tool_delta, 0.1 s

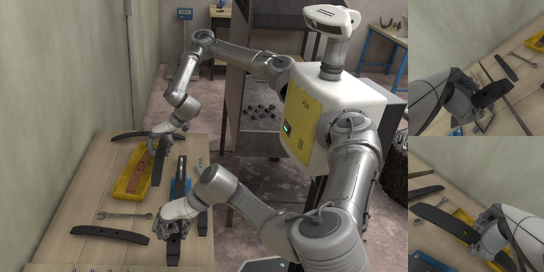R -139 761 1112, -1 100 0, -100 -1 2, 31, tips 14 25 134, 26 72 136, 7 73 136, -11 73 131. L -50 726 660, 0 100 0, 100 0 2, 31, tips 14 -25 134, 25 -72 135, 6 -72 135, -11 -46 60. Base. Camera 939, 3 52 86, 100 -5 0

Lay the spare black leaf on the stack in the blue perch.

R514452484502500498485t503544482i496475490m499487495r500493498 L500500497500500500485t496457482i497522492m499522490r500500501 B500500500
